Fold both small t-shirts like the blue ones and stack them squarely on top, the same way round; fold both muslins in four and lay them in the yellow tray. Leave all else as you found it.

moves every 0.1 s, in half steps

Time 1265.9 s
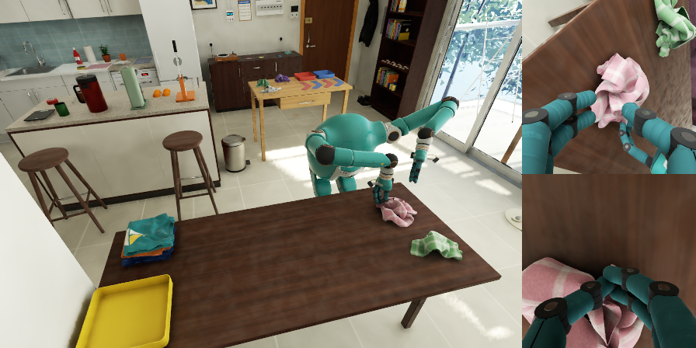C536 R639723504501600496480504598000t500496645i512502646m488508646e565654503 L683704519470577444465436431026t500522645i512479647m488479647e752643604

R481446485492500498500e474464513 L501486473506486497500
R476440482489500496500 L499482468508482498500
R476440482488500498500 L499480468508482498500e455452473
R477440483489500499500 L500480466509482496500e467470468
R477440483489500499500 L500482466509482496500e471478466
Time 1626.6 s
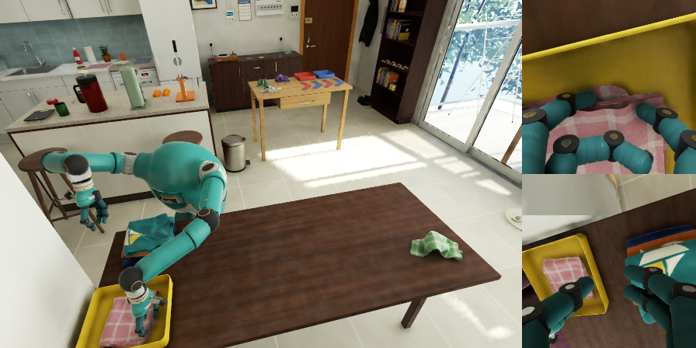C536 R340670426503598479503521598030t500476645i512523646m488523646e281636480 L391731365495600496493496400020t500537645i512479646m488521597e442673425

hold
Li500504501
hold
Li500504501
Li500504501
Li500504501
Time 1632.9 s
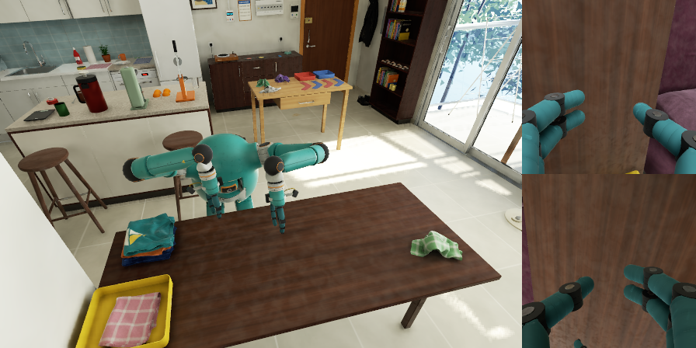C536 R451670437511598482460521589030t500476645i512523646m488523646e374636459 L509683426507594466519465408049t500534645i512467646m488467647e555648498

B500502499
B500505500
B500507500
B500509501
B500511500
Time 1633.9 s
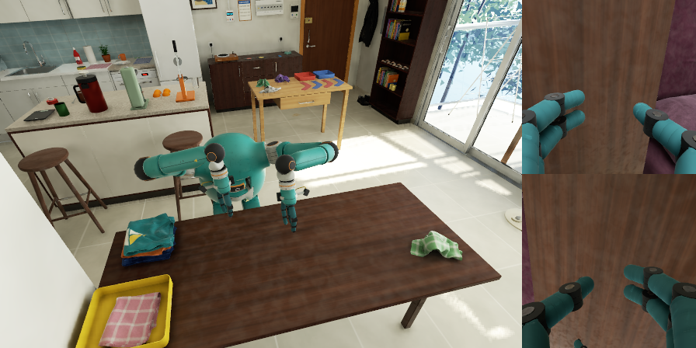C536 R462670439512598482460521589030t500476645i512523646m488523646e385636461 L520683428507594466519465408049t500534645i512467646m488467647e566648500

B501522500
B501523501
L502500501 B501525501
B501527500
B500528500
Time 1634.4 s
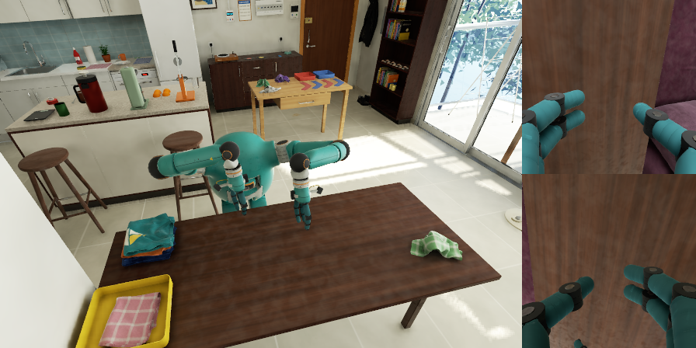C536 R476670440512598482460521589030t500476645i512523646m488523646e398636462 L534683430507594466519465408049t500534645i512467646m488467647e579648502

B500529500
B501531501
B501533501
B501534501
B501535500
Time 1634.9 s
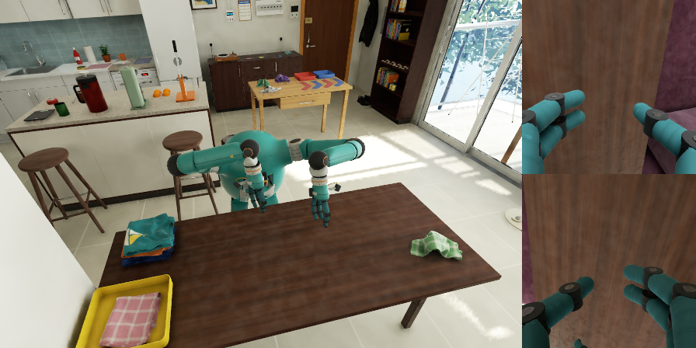C536 R493670443512598483460521589030t500476645i512523646m488523646e415636465 L551683433507594466519465408049t500534645i512467646m488467647e596648505

B502535500
B502536500
B501537501
B501538501
B501539501
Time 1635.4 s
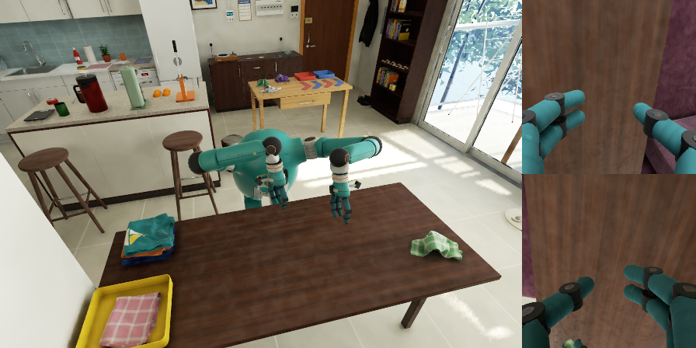C536 R513670447512598482460521589030t500476645i512523646m488523646e434636468 L571683437507594466519465408049t500534645i512467646m488467647e616648508

B501540500
B501541500
B501541501
B501541501
B501541501
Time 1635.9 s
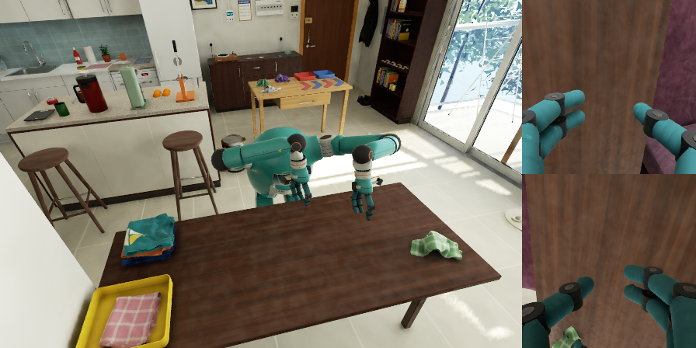C536 R535670450512598483459521589030t500476645i512523646m488523646e456636472 L593683440507594466519465408049t500534645i512467646m488467647e637648512

B502541500
B502541500
B501541501
B501541501
B501540501
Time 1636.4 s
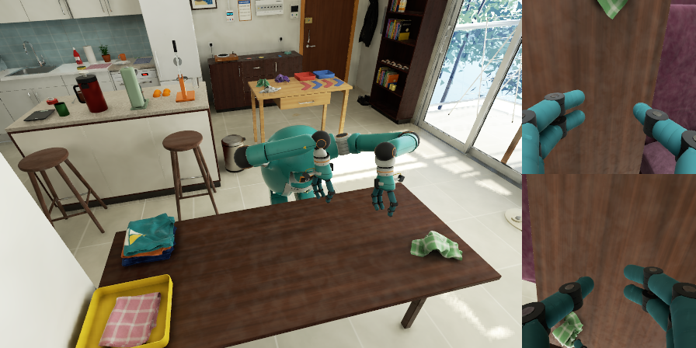C536 R558670454512598483459521589030t500476645i512523646m488523646e478636475 L616683444507594466520465408049t500534645i512467646m488467647e659648516

B501540500
B501540500
B502539500
B502538501
B501537501
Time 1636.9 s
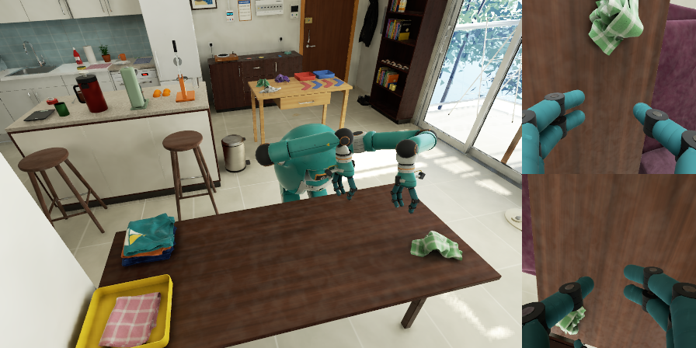C536 R579670457512598483459521589030t500476645i512523646m488523646e500636478 L637683448507594466520465408049t500534645i512467646m488467647e681648520

B501537501
B501536500
B501534500
B501533501
B501532501
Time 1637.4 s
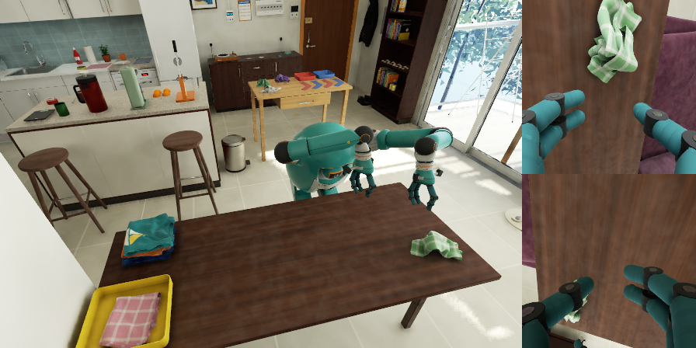C536 R597670460512598483459521589030t500476645i512523646m488523646e519636481 L655683451507594466520465408049t500534645i512467646m488467647e699648523

B501531500
B501530500
B501528501
B501526501
B501525500
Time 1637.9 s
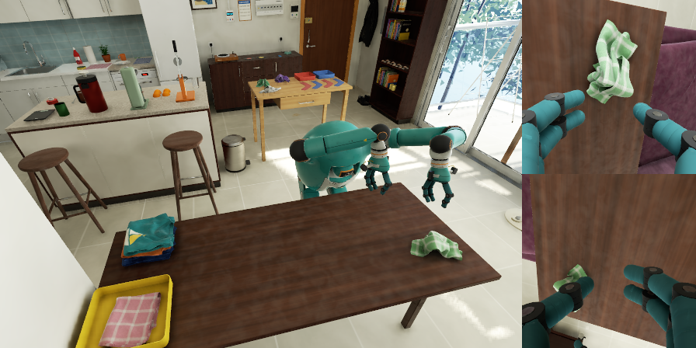C536 R613670463512598483459521589030t500476645i512523646m488523646e534636484 L671683454507594466520465408049t500534645i512467646m488467647e715648526

B500524500
B500522500
B501520500
B501518500
B500516501
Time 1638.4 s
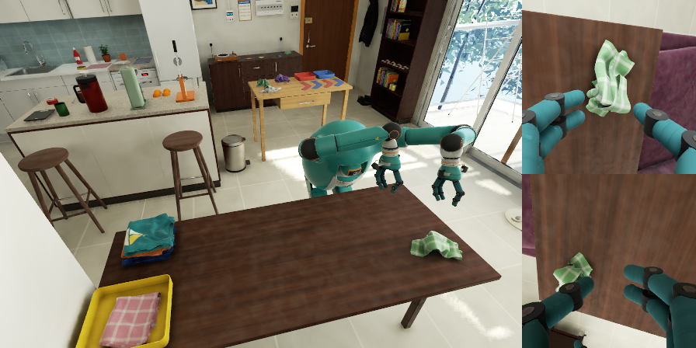C536 R624670465512598483459521589030t500476645i512523646m488523646e546636486 L682683456507594466520465408049t500534645i512467646m488467647e726648528

B500514501
B501512500
B501511500
B500509500
B500507500
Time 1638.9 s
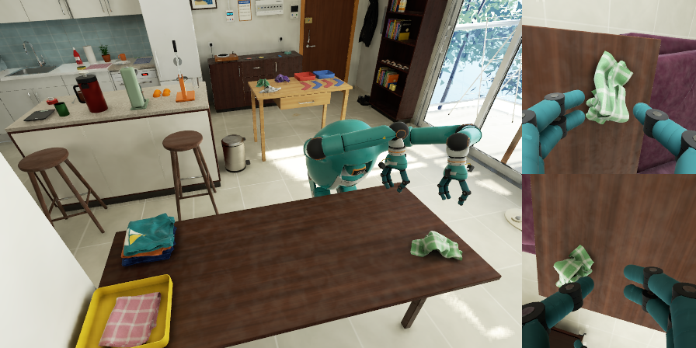C536 R630670466512598483459521589030t500476645i512523646m488523646e552636487 L688683457507594466520466408049t500534645i512467646m488467647e733648529

B500504500
B500502500
hold
hold
hold
R505510491501514498500t500492500i500508500m500508500 L501506494
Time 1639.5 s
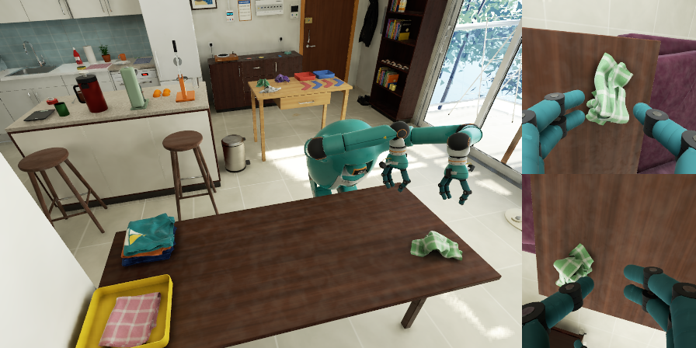C536 R630670466512598483459521589030t500476645i512523646m488523646e553636487 L689683457507594466520465408049t500534645i512467646m488467647e734648530

R510522482502530496500 L503512486
R512526479505536496500 L505514482502500501500
R512524482503536495500 L505514482
R512524482502536496500 L504514484502500501500
R512526482502536496500e515502497 L503514486
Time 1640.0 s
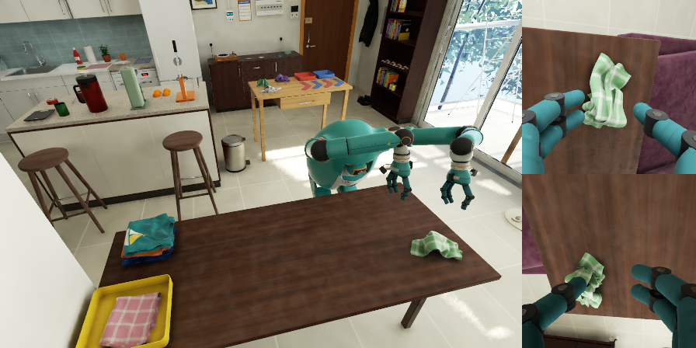C536 R633676461510598482488519598046t500468645i512531647m488530646e557638486 L690686453507594467520467408049t500534645i512467646m488467647e733650527

R511526481502536496500e514500499 L504514484503500499500
R511524481503534495500 L504514484
R511524481503534495500 L504514484
R511526481502536496500 L504512484502502501500
R513526480502536496500 L505512482
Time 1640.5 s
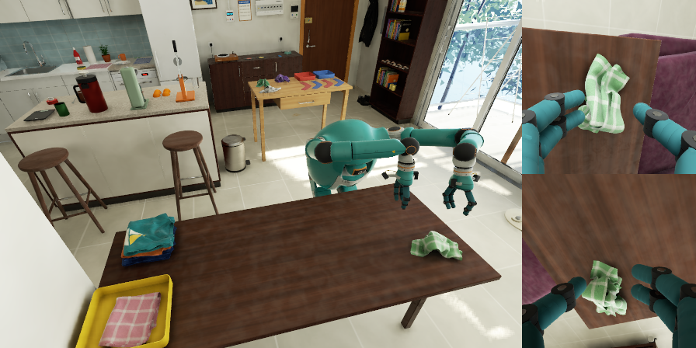C536 R636683456507598482522516596046t500468645i512531647m488531646e561639484 L691690449507595469520468407049t500534645i512467646m488467647e731651525

R513524480503536495500 L505514482
R511524481503536495500 L504514484
R511524481502534496500 L502512483502500501500
R511526481502534496500e519502499 L504512484
R512526482503536495500 L504514484
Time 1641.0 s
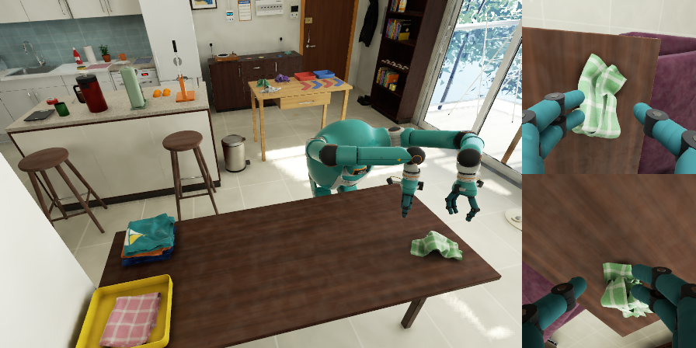C536 R640690451505598483553512584046t500468645i512531647m488531646e566642483 L692693444506595470520470407049t500534645i512467646m488467647e729653522

R512524482503536495500 L504514484
R511526481503536495500 L504514484503500499500
R512524479502534496500 L504512484
R512524479502534496500 L504512484
R512526482502536496500 L504514484
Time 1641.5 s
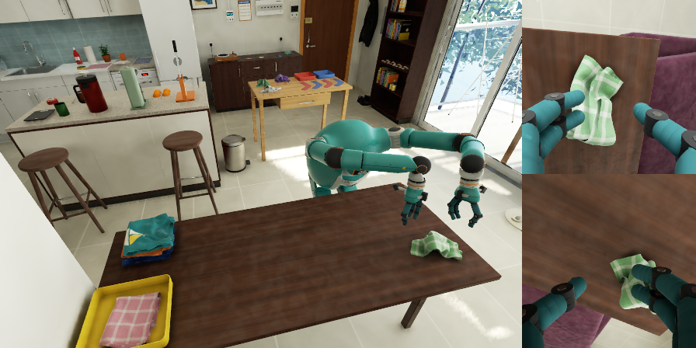C536 R643697446504599485578507562046t500468645i512531647m488531646e572645482 L693697440506596472520471406049t500534645i512467646m488467647e727655520

R511524481503536495500 L504514484502500501500
R511524481503534495500 L504514484
R510522482502532496500e520506502 L504512484
R508516490501520498500e515502501 L503508490
hold
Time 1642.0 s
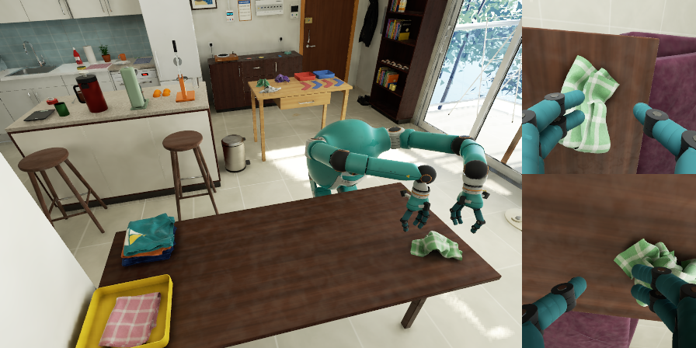C536 R646702441503599487593503538046t500468645i512531647m488531646e577648482 L694700436506596473520472406049t500534645i512467646m488467647e725657517

R500500500 L500500500500500500500
R500498500500500500500
hold
R500500500 L500500500500502500500t500496500i500504500m500504500
L503510504495514502500t500495500i500505500m500505500
L506522506490526501500t500495500m500505500
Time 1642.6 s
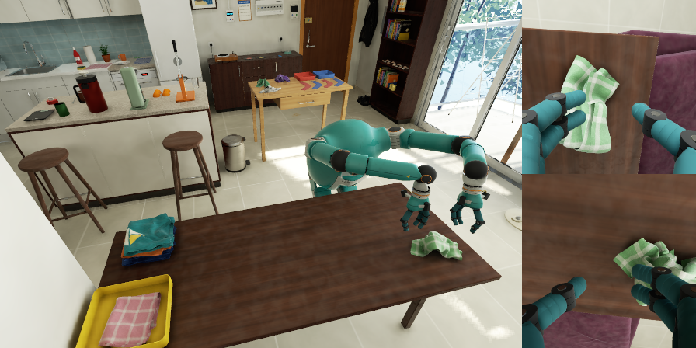C536 R646702441503599487593502537046t500468645i512531647m488531646e577648482 L694701436504596471516471406044t500531645i512470647m488470647e727658518

L508528507489530503500t500495500i500505500m500505500
L506528506489532503500t500495500i500505500m500505500
L506528506487532502500t500497499i500502499m500502499
L506528506486532504500t500498500i500502500m500502500
L508526507488532505500t500496499i500503499m500503499
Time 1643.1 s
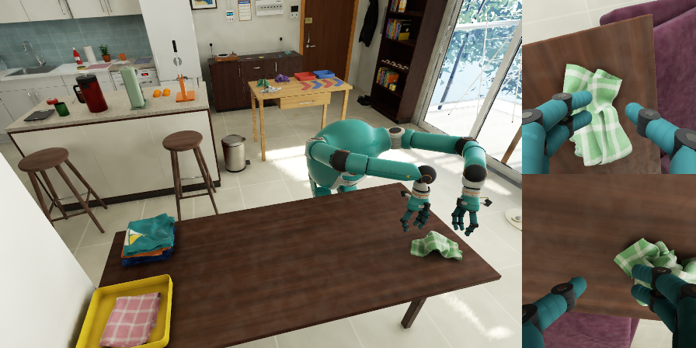C536 R646702441503599487593502537046t500468645i512531647m488531646e577648482 L696708437492592461489460409033t500525645i512475646m488475646e736663526

L508526507489532503500t500500501i500501501m500501501
L506528506487532502500t500497500i500502500m500502500
L506528506486532504500t500501501i500500501m500500501
L508528507489530503500t500501500
L508528507489530503500e517514519
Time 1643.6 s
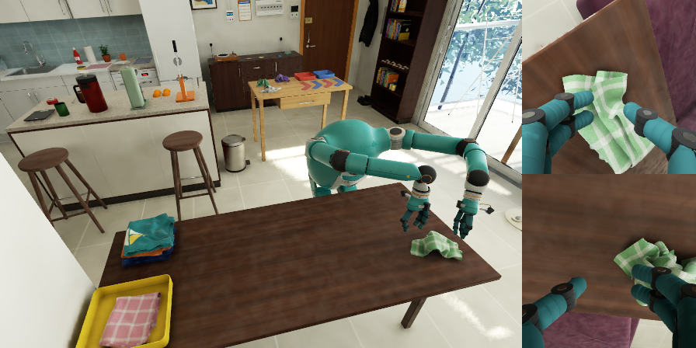C536 R646702441503599487593503537046t500468645i512531647m488531646e577648482 L697716439478587456465450421030t500524646i512476647m488476647e743669532

L506528506489532503500
L506526506489530503500
L505516503492518502500
hold
hold
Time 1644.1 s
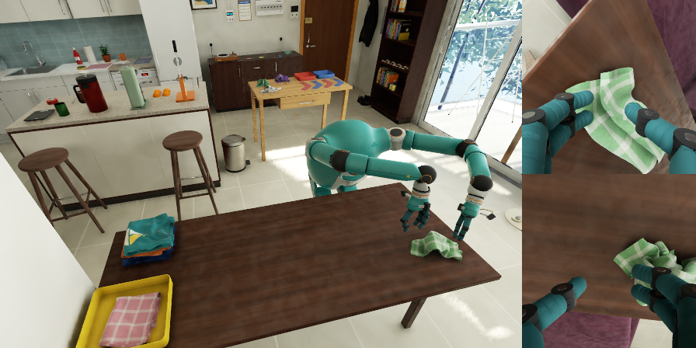C536 R646702441503599487593503537046t500468645i512531647m488531646e577648482 L698721440467583454451444433032t500525645i512476647m488476647e746673536

hold
L500512496
L499522493
L499528493
L499524493
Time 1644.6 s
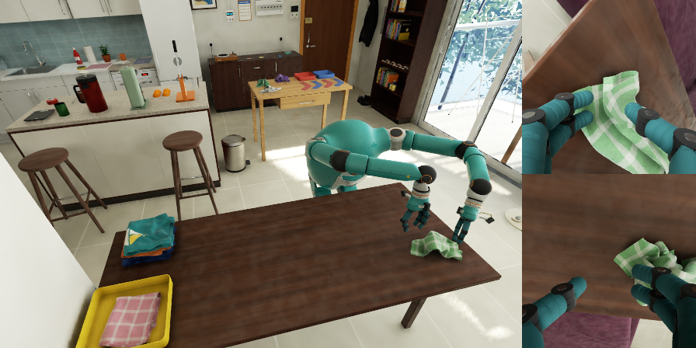C536 R646702441503599487593503537046t500468645i512531647m488531646e577648482 L698725438467583455451444433032t500525645i512476647m488476647e745674535

L495516488
L490506485
L488500484
L490498485
L488494484
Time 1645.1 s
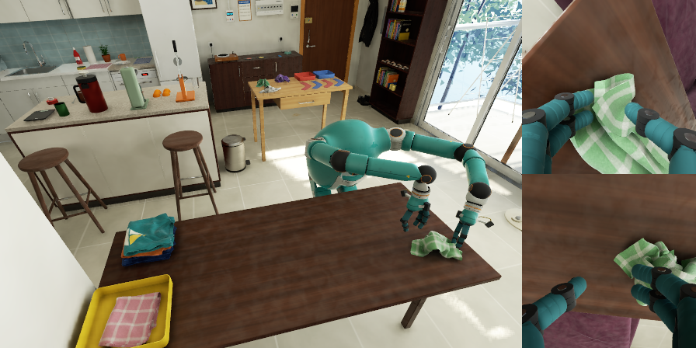C536 R646702441503599487593503537046t500468645i512531647m488531646e577648482 L696726435467583455451444433032t500525645i512476647m488476647e743676531

L490490485
L493492492500502500500
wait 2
L500500500
hold
L497502496
